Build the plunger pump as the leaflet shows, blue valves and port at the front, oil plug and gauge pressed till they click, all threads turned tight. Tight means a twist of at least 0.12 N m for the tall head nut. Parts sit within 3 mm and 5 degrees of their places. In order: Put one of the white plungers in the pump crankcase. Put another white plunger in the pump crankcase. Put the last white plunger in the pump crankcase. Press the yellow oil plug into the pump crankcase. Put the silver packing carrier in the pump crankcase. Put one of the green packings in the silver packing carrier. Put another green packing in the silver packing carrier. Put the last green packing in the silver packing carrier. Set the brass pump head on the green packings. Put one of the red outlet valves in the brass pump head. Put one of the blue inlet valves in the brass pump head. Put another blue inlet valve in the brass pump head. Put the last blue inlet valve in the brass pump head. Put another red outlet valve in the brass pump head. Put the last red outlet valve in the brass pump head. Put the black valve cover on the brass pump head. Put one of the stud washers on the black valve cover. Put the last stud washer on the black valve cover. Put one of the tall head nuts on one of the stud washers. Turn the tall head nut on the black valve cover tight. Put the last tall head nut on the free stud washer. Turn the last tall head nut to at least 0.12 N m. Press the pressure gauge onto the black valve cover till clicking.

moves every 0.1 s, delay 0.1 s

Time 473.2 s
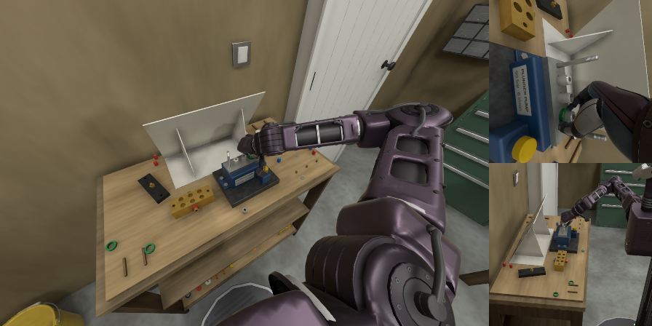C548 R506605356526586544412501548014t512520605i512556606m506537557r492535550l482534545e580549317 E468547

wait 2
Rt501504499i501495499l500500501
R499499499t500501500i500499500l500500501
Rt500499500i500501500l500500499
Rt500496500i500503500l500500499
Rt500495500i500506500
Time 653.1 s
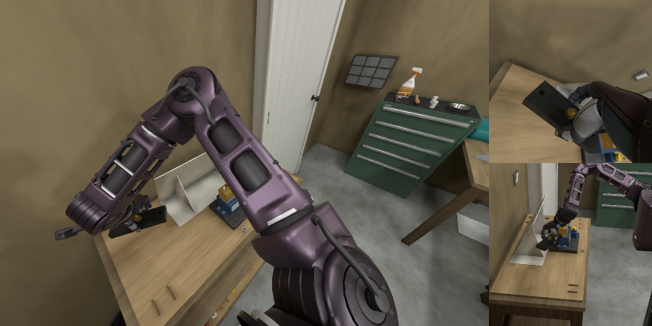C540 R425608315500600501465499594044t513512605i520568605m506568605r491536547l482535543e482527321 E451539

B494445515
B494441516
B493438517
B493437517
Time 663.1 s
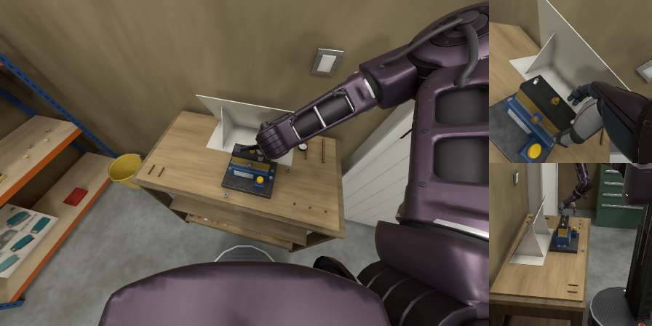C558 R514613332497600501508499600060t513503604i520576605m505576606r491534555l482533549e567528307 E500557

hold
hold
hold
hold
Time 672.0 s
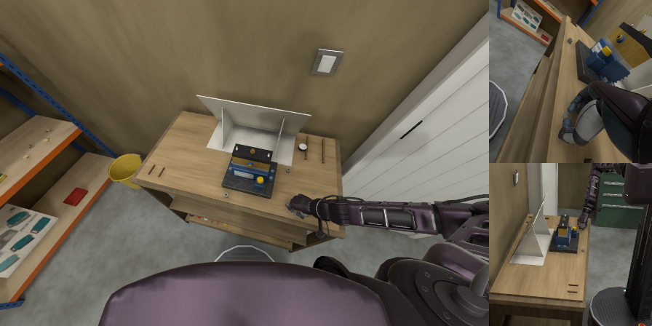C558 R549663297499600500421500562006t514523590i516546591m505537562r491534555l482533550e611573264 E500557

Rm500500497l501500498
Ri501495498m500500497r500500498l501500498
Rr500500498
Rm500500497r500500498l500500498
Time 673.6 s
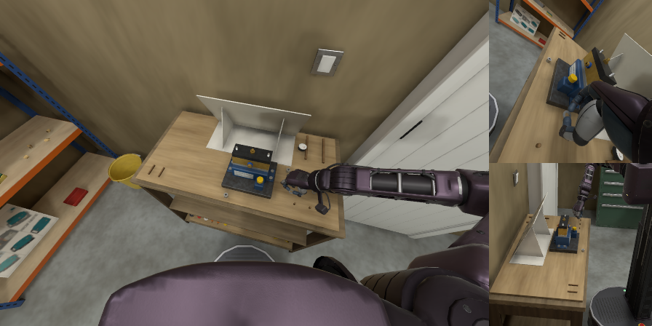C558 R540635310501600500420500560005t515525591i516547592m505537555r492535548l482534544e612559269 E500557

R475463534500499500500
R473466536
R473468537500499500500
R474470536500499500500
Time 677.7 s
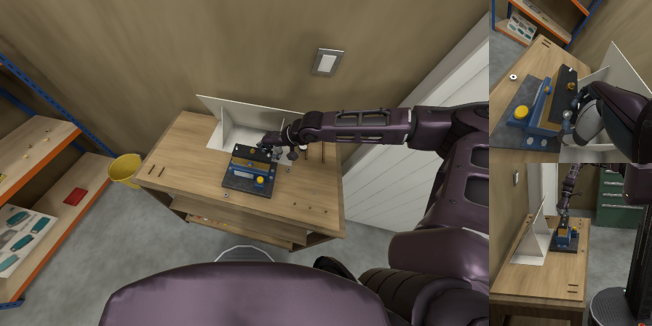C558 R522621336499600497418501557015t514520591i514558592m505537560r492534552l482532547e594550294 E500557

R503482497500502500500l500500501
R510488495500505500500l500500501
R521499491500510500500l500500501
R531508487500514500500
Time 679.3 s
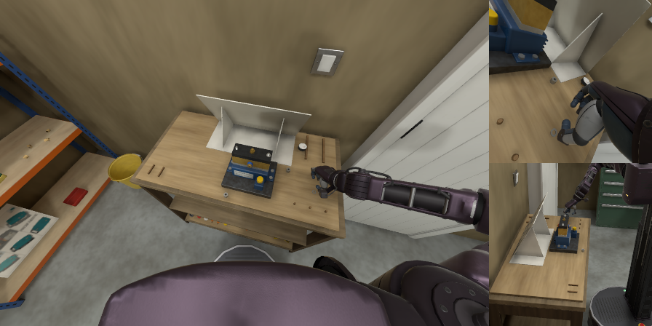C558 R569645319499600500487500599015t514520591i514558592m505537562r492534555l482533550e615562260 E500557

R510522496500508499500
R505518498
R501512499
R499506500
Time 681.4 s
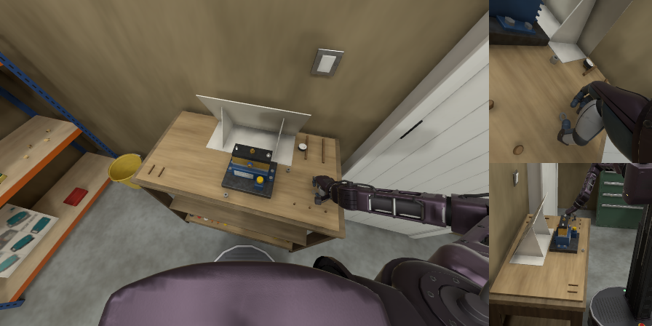C558 R574660318500600500497500600015t514520591i514558592m505537562r492534555l482533550e612569263 E500557

R499506500
R499503500
hold
hold
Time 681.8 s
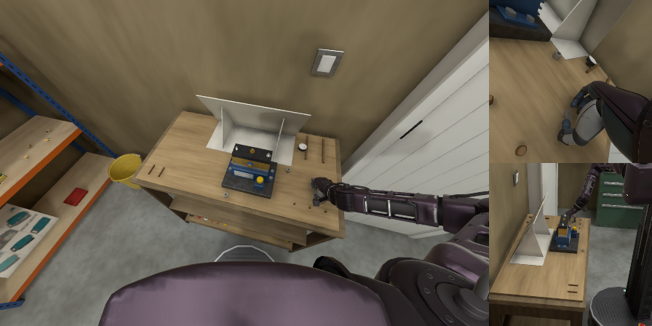C558 R574663319500600500497500600015t514520591i514558591m505537562r492534555l482533550e611571265 E500557

hold
Rt500505500i500496501
hold
R499501499500500500500i500495501
Rt500502500i500495500
Rt500502500i501495500
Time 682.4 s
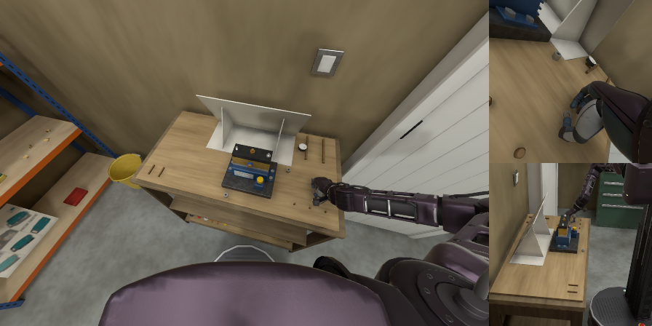C558 R574663319500600500497500600009t514524591i514555592m505537562r492534555l482533550e612571264 E500557

Ri501495500
Rt500497500i501495500
Ri500495500
Ri500495500
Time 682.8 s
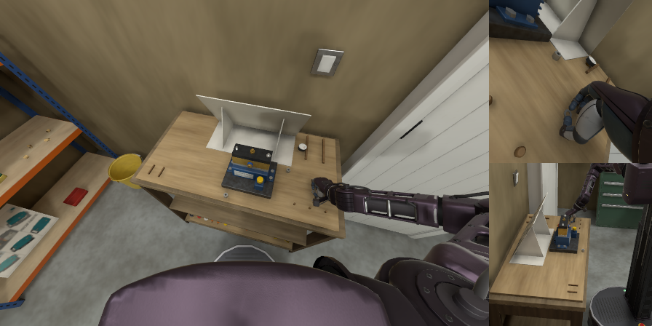C558 R574663318500600500497500600006t514525591i516549591m505537562r492534555l482533550e611571264 E500557

Ri500496500
Ri501496500
Ri500499500
Rt500503499i500498499
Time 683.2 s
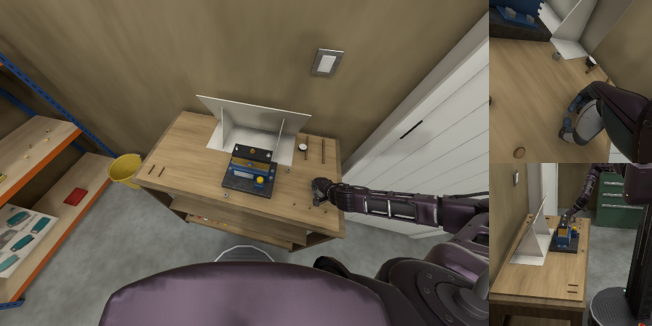C558 R574663318500600500497500600006t514523591i516546591m505537562r492534555l482533550e611571264 E500557

Rt500505498i500497498m500500497r500500498l501501498
hold
Rr500500497
Rm500500497l500500498
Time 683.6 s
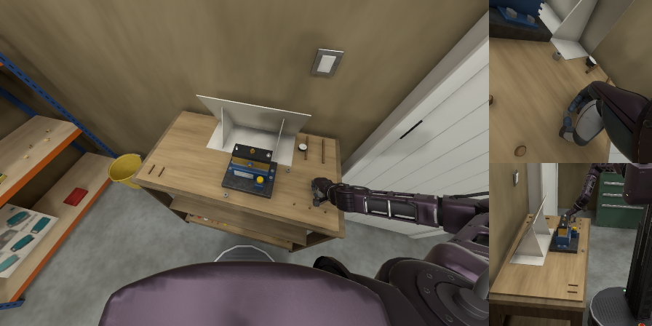C558 R573663318500600500497500600005t514525591i515547592m505537559r492534553l483534548e611571265 E500557

Rr500500498
hold
Rm500500497r500500498l500500498
R499498500
R499494500
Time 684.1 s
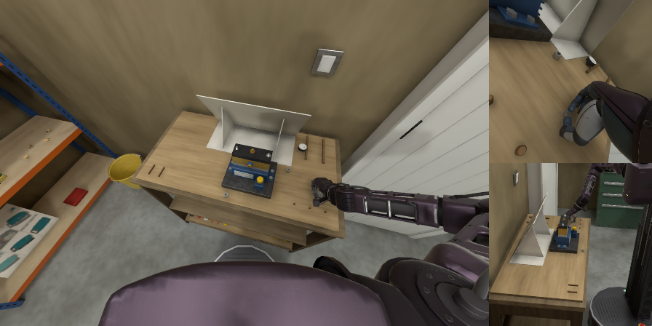C558 R574663318500600500497500600005t514525591i515547592m506537556r492534551l482534546e612571264 E500557

R499489501m500501499r500501499l500501499
R498486500
R492480502t500501499
R484474505t500500499i501496498m500500501r499501499
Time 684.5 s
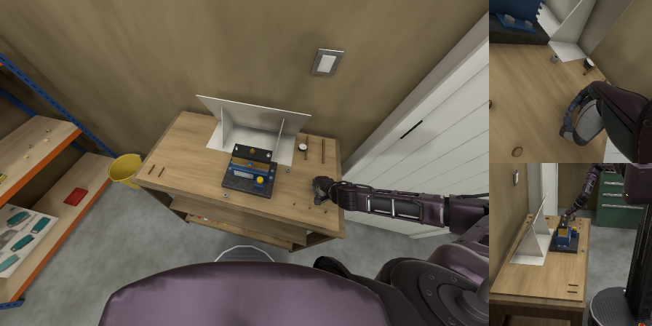C558 R573658318500600500497500600005t515525591i515548592m506538554r492535549l482534544e613568263 E500557

R475467508m500499502r499501500l500500501
R468461510500499500500r500500501e498488512
R464458511m500500502
R463457512500499500500l501499501
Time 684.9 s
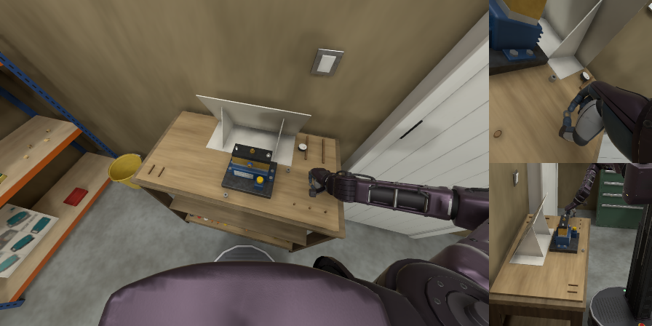C558 R563644322500600500496500600005t515524590i516547592m506537556r492535550l482534545e612564267 E500557

R463458512500499500500
R463458512t500502499
R463458511500499500500t500503499i501495497
R463459511t500504499i501494497m500500499l500501499e483485531
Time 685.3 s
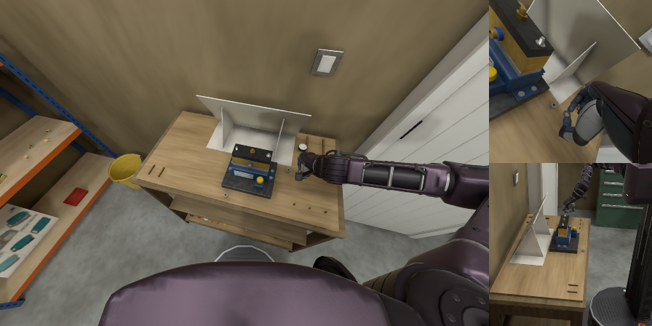C558 R550629326500600500495500600005t515524591i516547592m506537557r492535550l482534546e609562274 E500557

R459463513500499500500m500500498r500501499e476483537
R455469514t500504498e471482540
R450478516500498500500r500501499l500500499e462479544
R447487516m500500499e454474543
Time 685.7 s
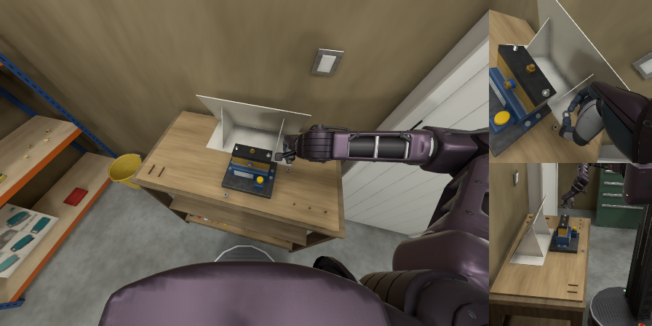C558 R533614331500600500494500600005t515524592i516547592m506537555r492536549l482535545e599555289 E500557

R446494516e448471540
R446497517500499500500e442472535
R448498517e446478527
R450498515500499500500e446485521
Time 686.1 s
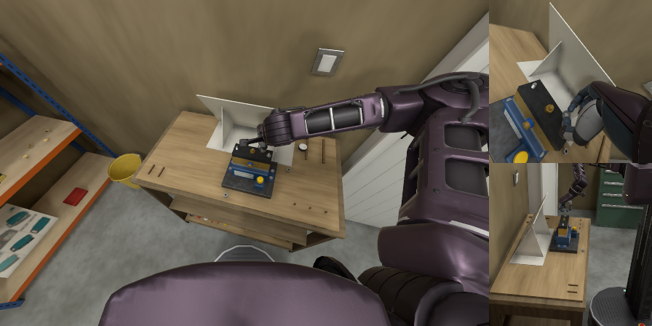C558 R512610338500600500492500600005t515524592i516547592m506537554r492536549l482534544e578544306 E500557

R461503511e458494514
R474509507
R487513503
R495511500
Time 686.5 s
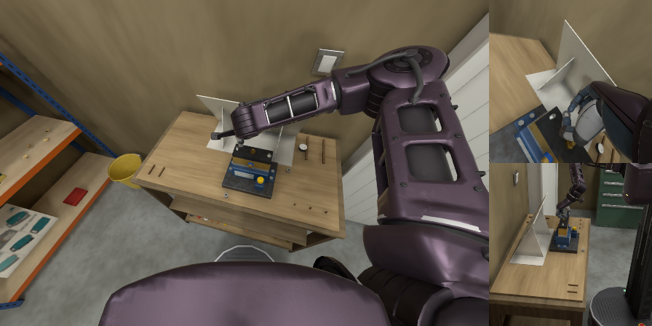C558 R496612343500600500491500600005t515524592i516547592m506537554r492536549l482534544e561541312 E500557

R499507499
R499506499
R499505499
R499504499
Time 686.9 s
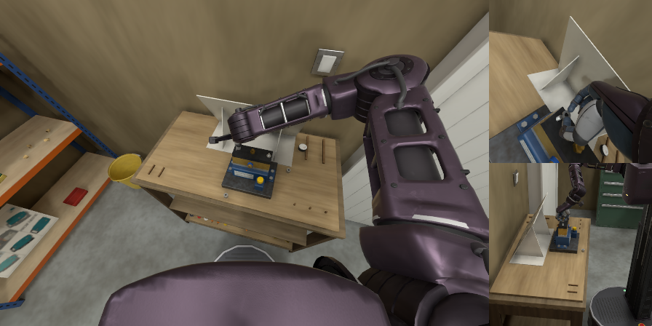C558 R495615343500600500491500600005t515524592i516547592m506537554r492536549l482534544e559544313 E500557

hold
hold
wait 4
R499500498
hold
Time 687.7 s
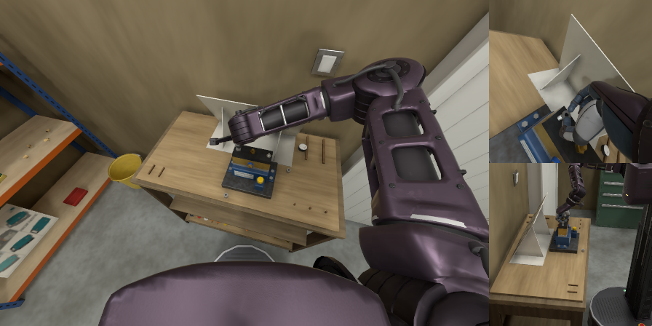C558 R495617343500600500491500600005t515524592i516547592m506537554r492536549l482534544e559545313 E500557

hold
hold
R499503500498500501500
R499506500497500501500
R499508500497500501500
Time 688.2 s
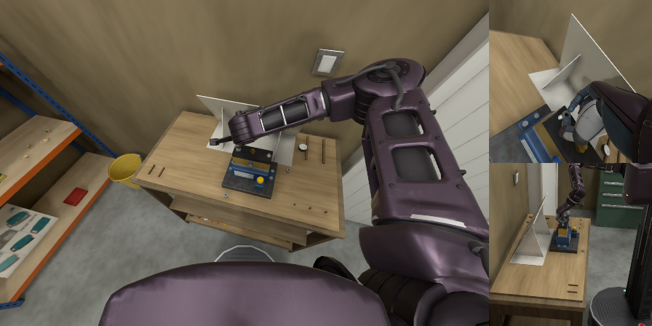C558 R495617343499600499491501600005t515524592i516547592m506537554r492536549l482534544e559546313 E500557

R499508499
R499508499
R499508499
hold
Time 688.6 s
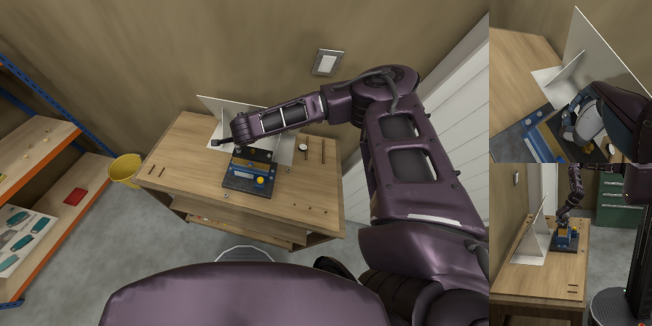C558 R495621343498600496491504600005t515524592i516547592m506537554r492536549l482534544e559549313 E500557

hold
hold
hold
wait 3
Rt500502499i500497499
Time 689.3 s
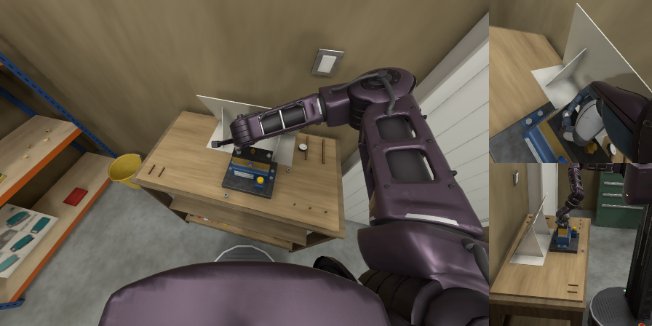C558 R495622343498600496491503600005t515524591i516547592m506537554r492536549l482534544e559549313 E500557

Rt500500499i500499500
R499499499t500498500i500502500
Rt500495500i500505500
Rt499492501i499513500m500500502r500500501l500500501
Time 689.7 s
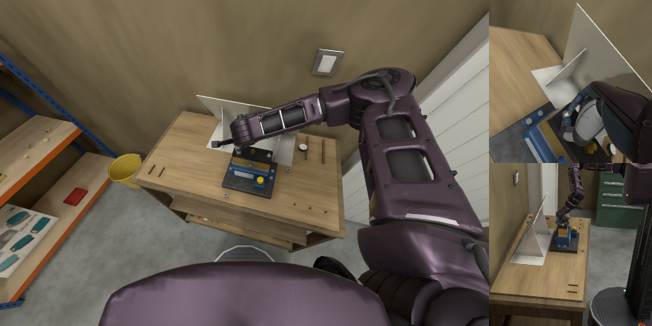C558 R495622343498600496491504600007t515523591i516548592m506537554r492536549l482534544e559549313 E500557

Rt499497500i498510500m500499505l500500502
Rt500500499m500499506r500498503l500499503
Rt500502499i499503500m500500505r500498503
R499493499r499500503
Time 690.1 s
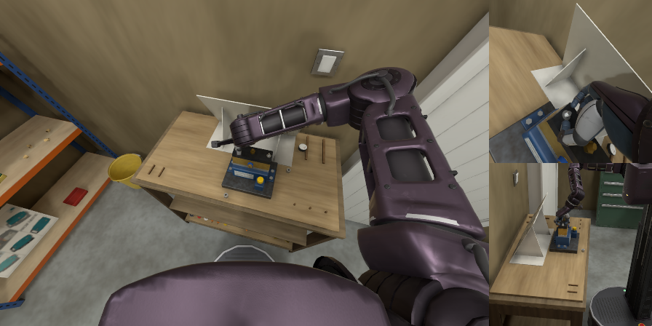C558 R495622343498600496491503600016t514519591i514558592m506536560r492535551l482534546e559549313 E500557

R499485499m500500502r499500503l500500501
R499480499r500500502l500500501e502483498
R499481499i500499500l500500501
R499487499r500500501l500500501
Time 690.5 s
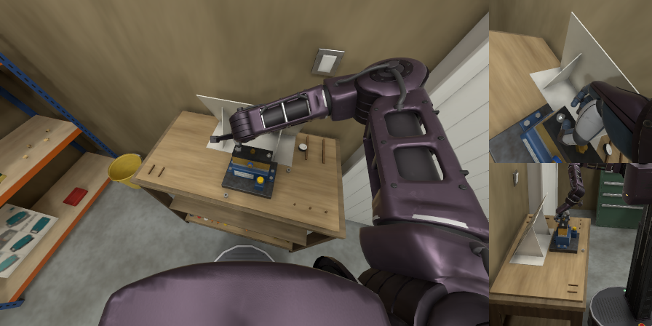C558 R495615343498600497491503600016t514520591i514560592m506536562r492534554l482533548e560545313 E500557

R499493499l500500501
hold
Rl501500501
R499500499
hold
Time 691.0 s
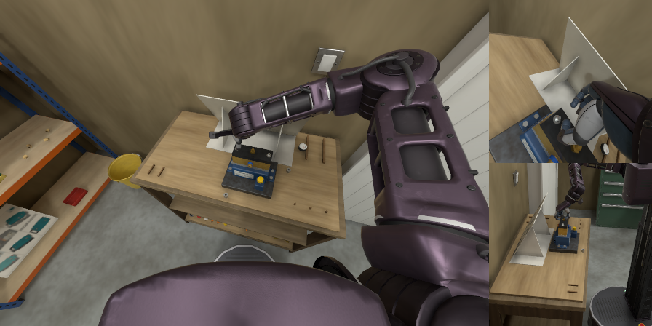C558 R495613343498600496491503600015t514520591i514559592m506536562r491534555l482533549e560542312 E500557

Rt500497505i499505506
Rt500487512i498516512
Rt500476512i499525511
Rt499476507i500522505
Rt499483501i501511501
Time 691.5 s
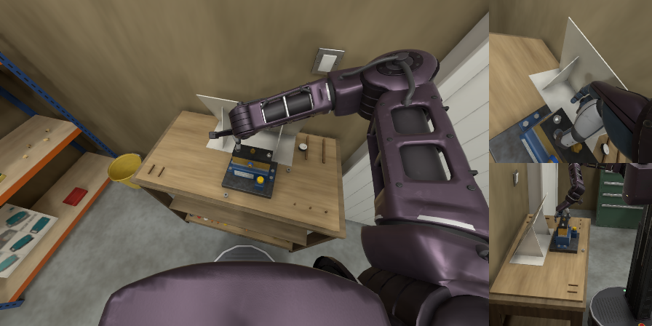C558 R495613343498600496491503600045t514502604i512581605m506536562r491534555l482533549e560542312 E500557

Rt499492499i501504499
hold
hold
R495500489500497500500t500509501i500490500
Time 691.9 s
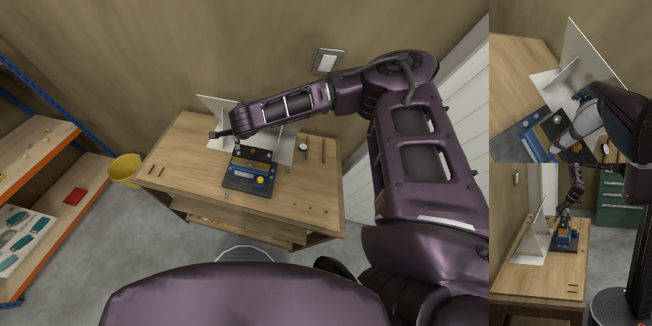C558 R495613343498600496491503600059t513490603i513585605m506536562r491534555l482533549e560542312 E500557

R490500478501494500500t500511501i500488500
R485501467501491500500t500514501i500489500
R483505461501488499500t500511500i500490500
R484514463501486499500t500511500i500488500e489508503
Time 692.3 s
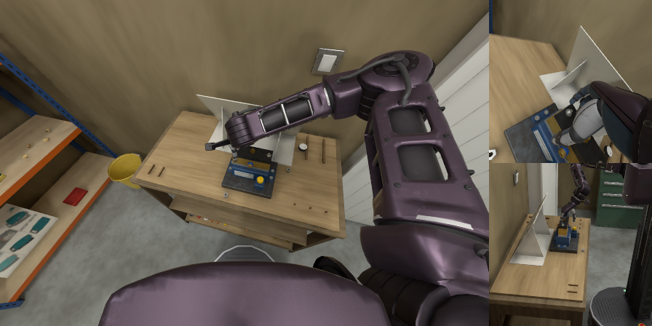C558 R490614332499600498479502598037t513505605i513571606m506536562r491534555l482533549e558543313 E500557

R487525469501485500500t500511500i500489500e491515504
R489537474500484500500t500510500i500495500e493527504
R489546475500482500500t500499500i500497500
R490549475501482500500t500504499i500492498m500500498r500500499l500500499e492539500
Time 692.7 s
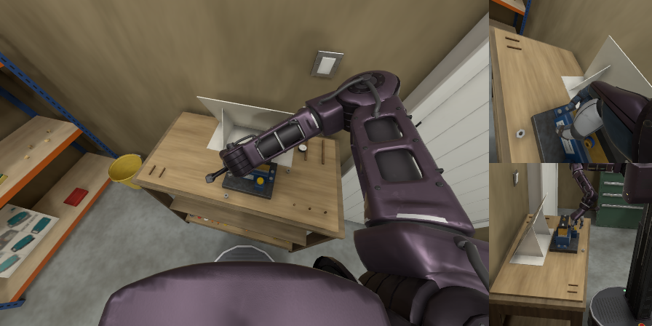C558 R486627322500600498460502592021t513515605i513562606m506536562r491534555l482533549e556550314 E500557

R490545477501484500500t500500499i500498500m499500500r500499500l500499501e490534499
R492538481501487500500t500506499i500496499m500500499r500500499l500499500e495532497
R494531486501490500500t500503500i500503500m500500501r500500501l500500501e502533494
R497525492501494501500t500503500i500498500r501500500e504527494
